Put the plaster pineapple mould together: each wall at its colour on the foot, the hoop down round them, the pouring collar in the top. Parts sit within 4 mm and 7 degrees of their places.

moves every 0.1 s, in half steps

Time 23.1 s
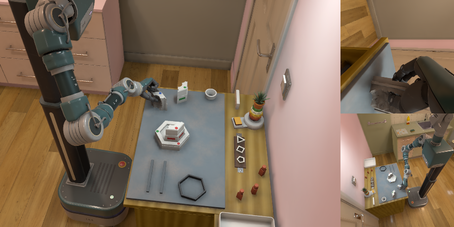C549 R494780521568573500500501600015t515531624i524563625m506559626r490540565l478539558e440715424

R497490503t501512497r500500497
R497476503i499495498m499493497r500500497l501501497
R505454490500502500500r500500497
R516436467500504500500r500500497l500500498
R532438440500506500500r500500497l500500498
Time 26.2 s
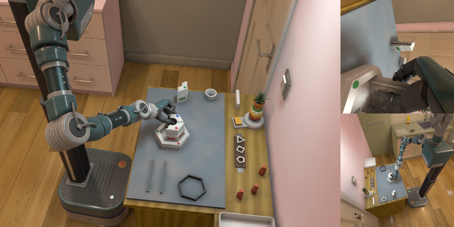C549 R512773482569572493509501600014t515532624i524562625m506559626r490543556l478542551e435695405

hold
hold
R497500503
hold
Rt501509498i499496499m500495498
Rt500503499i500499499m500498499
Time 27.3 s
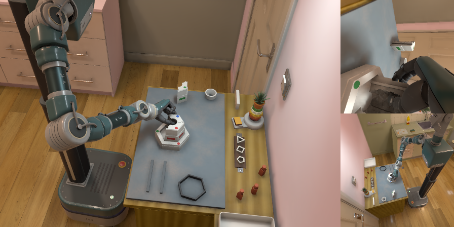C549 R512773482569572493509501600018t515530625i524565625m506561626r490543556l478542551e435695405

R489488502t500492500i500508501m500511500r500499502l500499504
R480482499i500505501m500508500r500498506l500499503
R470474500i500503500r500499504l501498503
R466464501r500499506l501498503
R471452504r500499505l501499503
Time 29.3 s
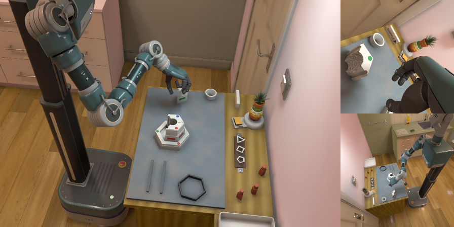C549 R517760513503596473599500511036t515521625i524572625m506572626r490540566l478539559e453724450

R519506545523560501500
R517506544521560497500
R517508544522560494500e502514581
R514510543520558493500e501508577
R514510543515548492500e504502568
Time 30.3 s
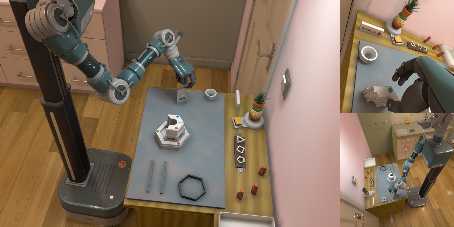C549 R524766532499600499582500442036t515521625i524572625m506572626r490540566l478539559e455728479

hold
hold
hold
R499512501e503498495
R500524500e505496490
R501532499e511494485
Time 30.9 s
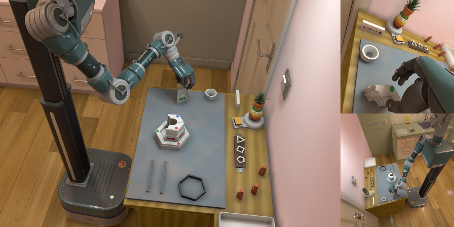C549 R524768532499600500582501443036t515521625i524572625m506572626r490540566l478539559e455727478

R500534497e515492484
R499532499e515492487
R500530500e510492491
R501524499
R501518499
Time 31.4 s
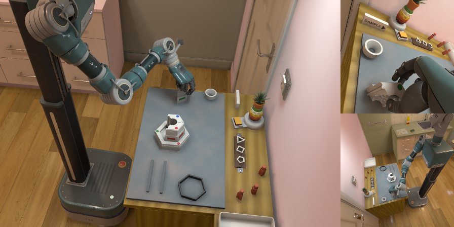C549 R525775531499600499582500443036t515521625i524572625m506572626r490540566l478539559e458726476

R500510500
hold
R499500501
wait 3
Rt500506500i500495500m501494500
hold
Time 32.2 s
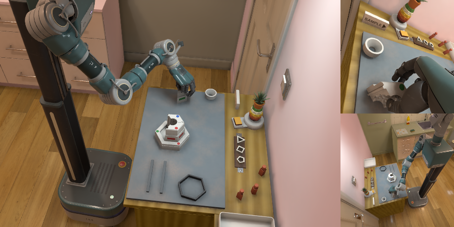C549 R525777531499600499582500443034t515523625i524571625m506571626r490540566l478539559e458726476

Rt500506500i500495500m500494500
Rt500505500i500495500m500494500
Rt500505500i500495500m500494500
Rt500505500i500495500m500494500
Rt500501500i500495500m500498499
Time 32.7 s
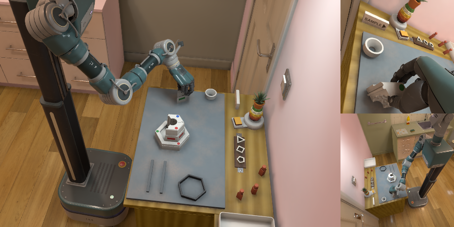C549 R525777531499600499582500443017t515530625i524563625m507562626r490540566l478539559e458726476

Ri500495500
hold
Rt501508498i499499499m500496499
Rt501513496i499498498m499494498r500500497l501501498
Rt501512497
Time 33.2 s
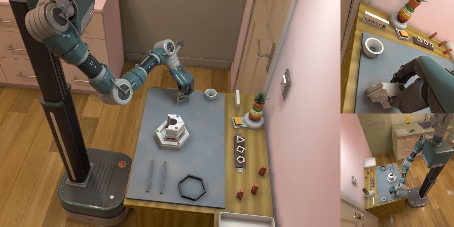C549 R525777531499600499582500443015t515531625i524561625m506561625r490540565l479539558e458726476

R499490501i499496499r500500497l501501497
R499476501t500509498i499495499r500500497
R497458500500490497500r500500497l500500498
R495444494499474499500m500494498r500500497l500500498
R491440487500456500500t501511497r500500497l500500498e511486434
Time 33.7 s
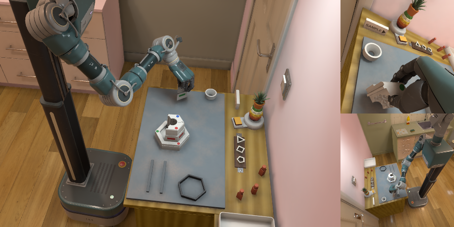C549 R525770530500600499586500449014t515531625i524561625m506560625r490540560l479540555e459725472

R488448481500444500500t501513496i499494498m500493497l500501498e511482416
R487460477500438500500r500501497l500501498e507478408
R486468478500436500500l500501498e501474408
R484470476500434500500e500468409
R483474475500434500500r499501499l500501499e499464408
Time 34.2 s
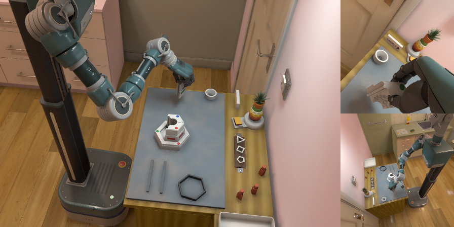C549 R522760525500600499600500501014t515532624i524561625m506560625r490541557l478541551e460719450

R483478472501436499500e498458411
R485480471501436499500
R483484469500436500500
R483486469500434500500
R483486469500434500500
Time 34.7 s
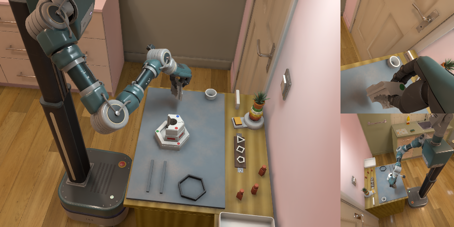C549 R519756517500600500586500550014t515532624i524561625m506560625r490542556l478542551e460707429

R483484469500436500500
R483486469500436500500
R483486469501436501500t500512497r500501499
R485486468500436503500
R485486468499436501500
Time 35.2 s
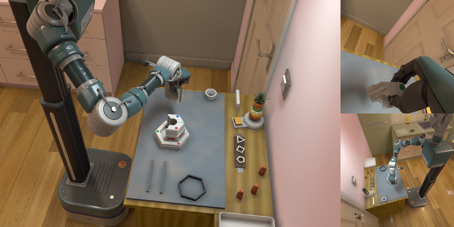C549 R515752508500600500540500592014t515531625i524560625m506560625r490543556l478542551e462692417

R485486468500434500500
R483486469500434500500
R483486469500434500500
R483486469499434501500
R483486469499434501500
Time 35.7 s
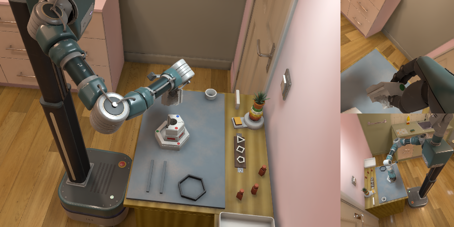C549 R511748499500600500483500599014t515531625i524560625m506560625r490543556l478542551e464687416

R483486469499434501500
R483486469499434499500
R481486469499434499500e523484514
R481486469499434501500e527480516
R483486469499436501500
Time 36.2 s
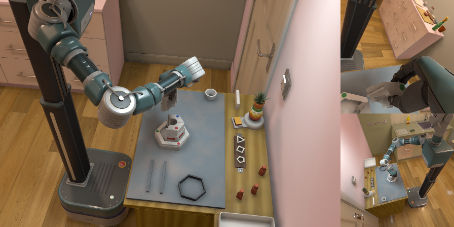C549 R507744490500600500432500573014t515531625i524560625m506560625r490543556l478542551e469684420

R483488469497436500500
R482490468497434500500
R480494462497434500500
R476504455499436501500
R476530455499450501500
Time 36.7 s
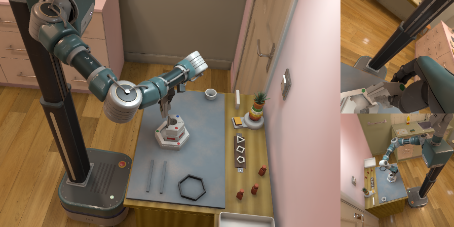C549 R503743482500600499404500529014t515531625i524560625m506560625r490543556l478542551e473681422

R481566463500472500500e490516498
R487586479499490499500e491526505
R493584493e496530514
R499564501
R498544504500500500500
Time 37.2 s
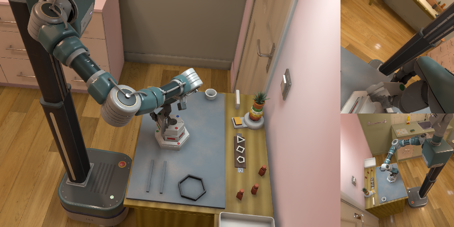C549 R499760474500600499401500511014t515531625i524560625m506560625r490543556l478542551e471687423

R498524504
hold
Rt500512497i499495499m500492497
hold
R499498501
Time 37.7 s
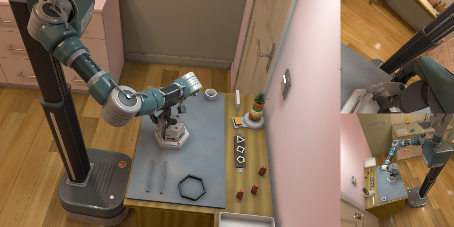C549 R500764475500600499401500511014t514531625i523560626m506560626r490543556l478542551e471688424

R501500501
R508502501501498501500
R511504501501498504500
R513502499501498504500
R510502499
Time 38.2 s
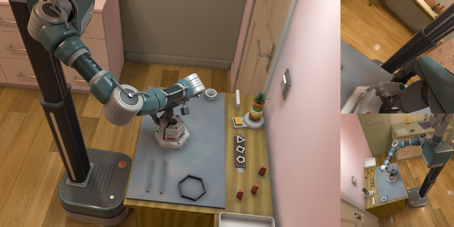C549 R502765474497600500401497510014t514531625i523560626m506560626r490543556l478542551e472689426

R508502501
R504504502
R503506503
R501508501
R499510501
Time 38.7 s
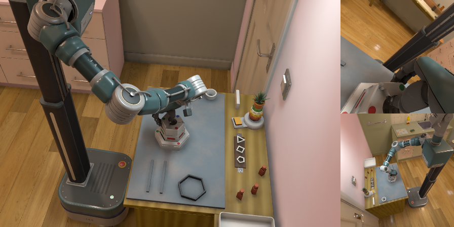C549 R503767474497600500401497510014t514531625i523560626m506560626r490543556l478542551e473690428

R499510501
R497510503
R497508503
R497508503
R500506503
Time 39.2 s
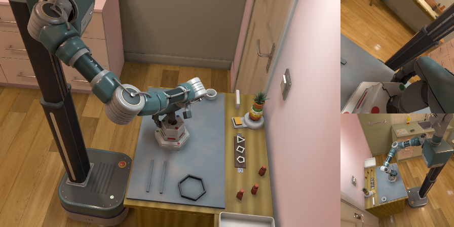C549 R503770474497600500401497510014t514531625i523560626m506560626r490543556l478542551e473691429

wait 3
Rt500506498i500498499m500496498
R499498501t501500500i500499500m500499500
Rt500499500i500501500m500501500
R497496503t500499500i500502500m500502500
R497496503t500498500i500503500m500503500
R499492501t500498500i500503500m500503500
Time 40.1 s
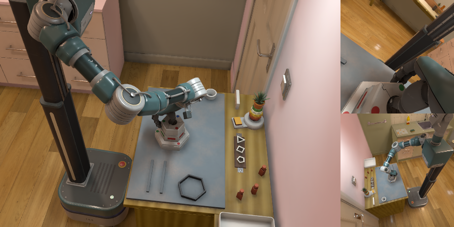C549 R503770474497600500401497510019t515529625i524563626m506562626r490543556l478542551e473691429

R501486501t500493500i500508500m500508500r500500503l500499503
R503478503t500489500i500512500m500512500r500499504
R503466503t500485500i500516500m500516500r500498507l501498506
R504454499t500484499i500517499m500517499l500499503
R508450482500504500500t500483499i500517499m500517499r500501503l500500503e500470479
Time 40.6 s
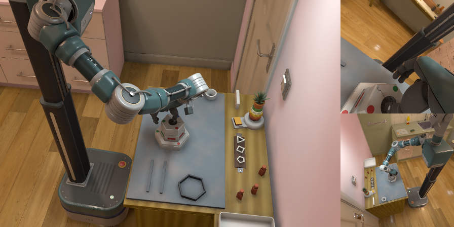C549 R504763474497600500401497510053t514513625i524581626m506581626r490541562l478540556e473688427

R515452463503510500500t501483500i500517500m500517500r500500502l500500502
R523472442507528499500t501483499i500515500m500517500r500500502
R528492429511546498500t500486498i500513499m500514500r500499503
R529508424513558497500i500508499r500500501l501500501
R527510428513560494500t500496499m500504500r500499501
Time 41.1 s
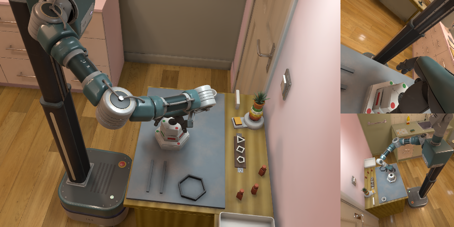C549 R511757459500600507407497538096t515489623i524605624m506605625r490541566l478540558e467684417

R525512432512562492500
R525512435512562489500l500499501
R525512432511560488500e455498468
R525510432511560488500
R525510432508560488500
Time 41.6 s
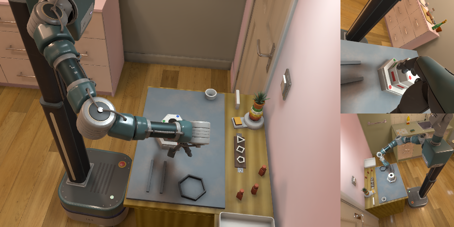C549 R518761441514598514440497580096t515487623i524606624m506606626r490540566l478539560e454684408

R525512435507560486500
R524512436505560485500
R522514438505562485500
R522522440502562485500
R522532446501560483500e462508488
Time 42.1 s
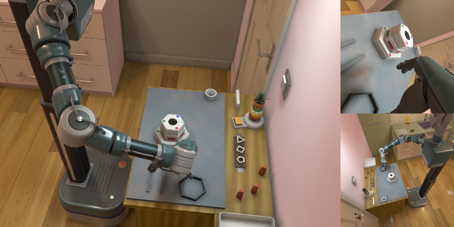C549 R526765424532595506491497600096t515487623i524606624m506606626r490540566l478539560e442686403

R518544457500556484500
R512550471499550487500
R507554486498538491500
R503552495496526493500
R501542501498514494500
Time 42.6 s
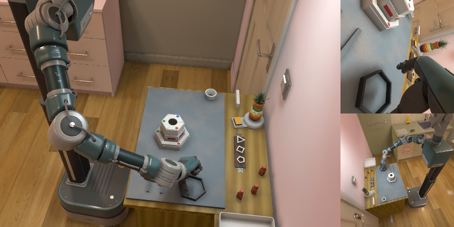C549 R529778415540591491529497596096t515487623i524606624m506606626r490540566l478539560e436691403

R500530503
R498516504500502500500
hold
hold
hold
hold
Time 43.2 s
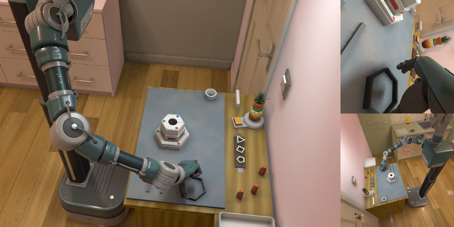C549 R529782415541591489532497595096t515487623i524606624m506606626r490540566l478539560e436694405

hold
R499508501499500499500
R500518500
R500522500
R501520501
R500518503
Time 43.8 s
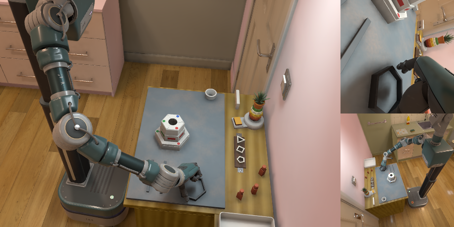C549 R530786415541590489532497595096t515487623i524606624m506606626r490540566l478539560e438697407

R498516504
R499510501
hold
hold
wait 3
R499496501
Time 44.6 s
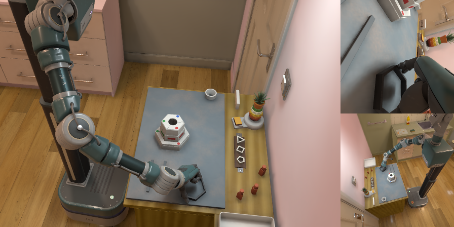C549 R530789415541590489532497595096t515487623i524606624m506606626r490540566l478539560e439699409

hold
R497496503
hold
hold
Rt500508502i500497501m500497500
Rt500510502i500495501m500495500
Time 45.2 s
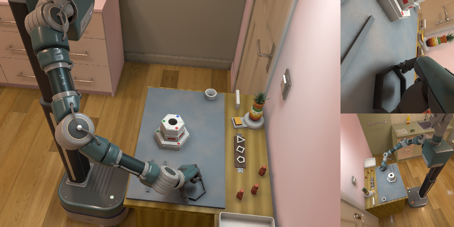C549 R530788415541590489532497595096t515489623i524605624m506606626r490540566l478539560e438699408

Rt500509501
Rt500501500i500499500m500496500
Rt500502501i500497501m500499500
Rt500507501i500495501m500498500r500501498l501501498
Rt500508502i500496501m500499500r500500497
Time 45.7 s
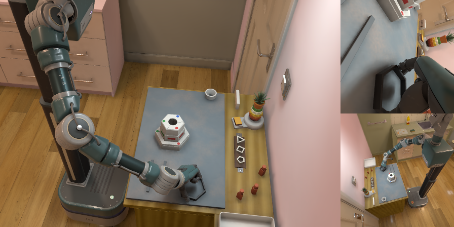C549 R530789415541590489532497595093t515494624i524602625m506602625r490540565l479539559e438699408

Rr500500497l501500497
R499496501m500498500r500500497l500500498
R499484501r500500497l500500498
R497468503t501506501i499496501r500501498l500501498
R497440503e486460472
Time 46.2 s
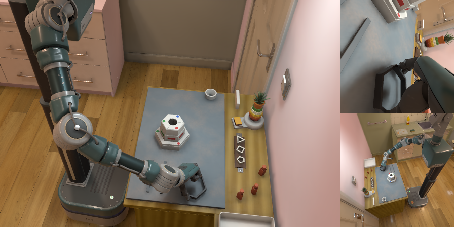C549 R530786415541590489532497595093t515494625i524603625m506602625r490540561l479540555e437697407

R496418504500498500500e482446465
R493402517500494500500r500501499e478440463
R487404533500490500500e474446467
R479418558500490500500e476452473
R474438579500490500500
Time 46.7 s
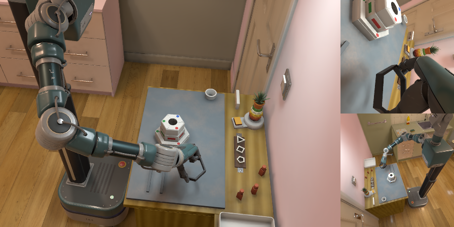C549 R527763423542590491526498596093t515494624i524602625m506602625r490541560l479540555e431683398

R470458596501490501500
R467470601501490501500
R465478603501490501500
R465478603501490499500
R465480603501490499500t499505501e510492499
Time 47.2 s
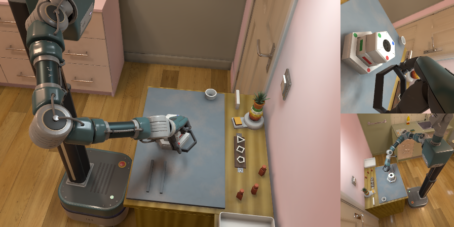C549 R519756448543590495518497598093t515494624i524602625m506602625r490541560l479540555e429678396

R465480603500488500500
R467482601501490501500
R469490597501490501500
R474506582
R479520561500496500500
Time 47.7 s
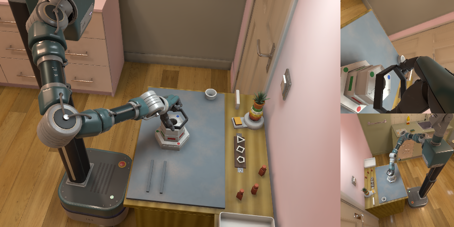C549 R512755471542591498510497599093t514494624i524602625m506602625r490541560l479540555e434679397

R486526536
R495522515
R496514504
R497504503
hold
hold
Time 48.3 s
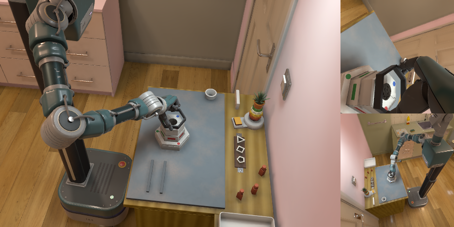C549 R511758473542591499510497599093t514494624i524602625m506602625r490541560l479540555e435683399

hold
hold
R498500504
hold
R498500504
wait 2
R498500504
R499504501
R500508500t501506501i501497501m499498501
R500510500499500499500
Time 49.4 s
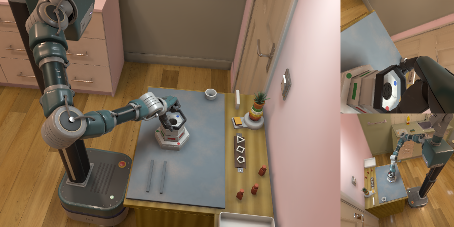C549 R511760473543591499510497600093t515494624i524603625m506602626r490541560l479540555e436683399

R499510501
R499512501499502499500
R497512503
R497510503
R498508504
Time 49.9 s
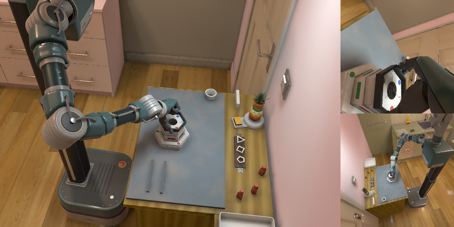C549 R511763473543590498510498599093t515494624i524603625m506602626r490541560l479540555e436685400

R498510504
R498510504
R497512503
R497512503
R497512503
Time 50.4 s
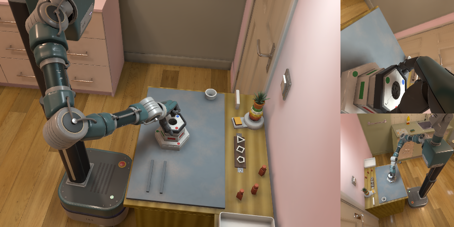C549 R511766473543590498510498599093t515494624i524603625m506602626r490541560l479540555e436686401

R498512504i499496501m500498500
R498512504
R498512504
R497510503
R499510501
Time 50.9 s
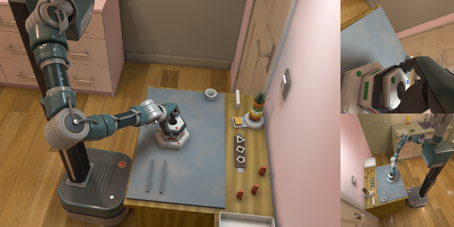C549 R511769473543590498510498599093t515494624i524602625m506602626r490541560l479540555e437687401

R500510503
R498510504
R498508504
R497508503
R497508503
